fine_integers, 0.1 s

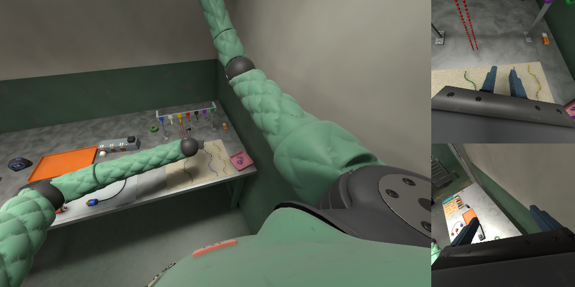R 1099 -188 706, 52 69 -50, 80 -60 0, 110. L 699 -171 100, 68 -34 -65, -45 -89 -1, 27. Camera 139 -35 721, 60 -28 -75, -42 -91 0
109932,-18822,70566,-21349,-10737,-12339,11000,69860,-17050,9974,26248,-6331,12078,2747

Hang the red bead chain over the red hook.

109946,-18844,70559,-21347,-10736,-12339,11000,73726,-13669,10371,26321,-5633,12641,2447
